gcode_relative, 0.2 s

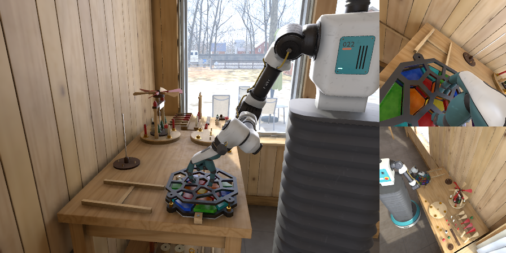R 226 -427 61, -1 0 -100, 5 -100 0, 43, tips 15 14 124, 23 70 125, 7 74 125, -10 43 56, -22 42 51. Base. Camera 933 -184 489, -89 -36 -29, -37 93 0

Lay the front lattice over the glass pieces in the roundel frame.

G91 G1 X1.1 Y-0.2 Z-5.5 A0.0 B0.0 C0.0 S28.3
